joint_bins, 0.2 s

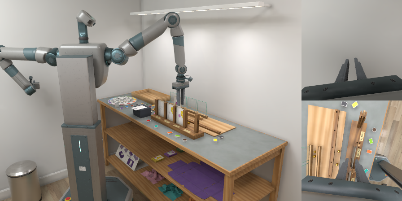R joints -15 129 -70 121 -7 6 62, 160 -658 199, -1 0 -100, -72 69 0, 26. L joints 16 98 -92 129 121 96 146, 361 652 294, 87 50 4, 50 -87 -1, 22. Torso joints 839. Base. Camera -1623 -721 774, 94 15 -30, 15 -99 -2

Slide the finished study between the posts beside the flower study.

119 130 141 126 118 129 118 51 128 128 128 128 128 128 128 43 128 128 128 128
